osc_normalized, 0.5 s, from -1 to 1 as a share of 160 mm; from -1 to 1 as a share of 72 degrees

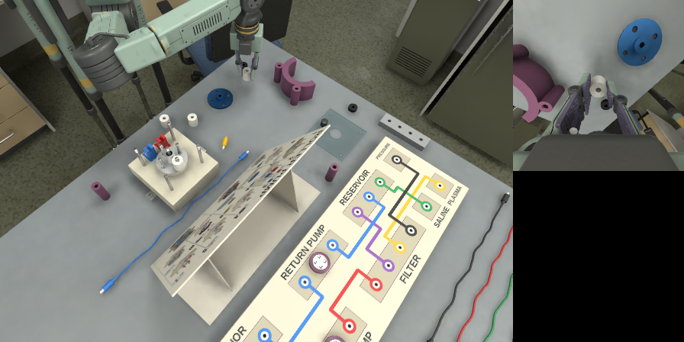R 614 153 68, 0 0 -100, -81 -58 0, 25. Base. Camera 1098 -390 783, -29 37 -88, 75 66 3

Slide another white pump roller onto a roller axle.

[0.134, -0.669, 0.253, 0.002, 0.000, -0.019, 0.99, 0.000, 0.000, 0.000]
